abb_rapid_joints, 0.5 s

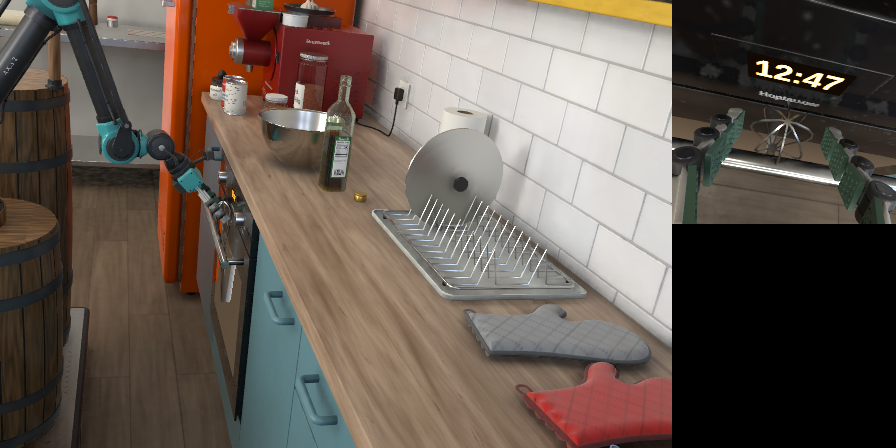R joints -95 32 160 -5 46 8, 166 605 763, 0 70 -72, 100 0 0, 76. Camera 2014 325 1469, -89 30 -35, 27 95 13
MoveAbsJ [-95.5,31.6,160.0,-5.5,46.2,7.8], vmax, fine, tool0;
g_MoveTo 76.1;

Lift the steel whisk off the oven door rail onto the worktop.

MoveAbsJ [-95.5,31.6,159.9,-5.4,46.3,7.8], vmax, fine, tool0;
g_MoveTo 35.3;
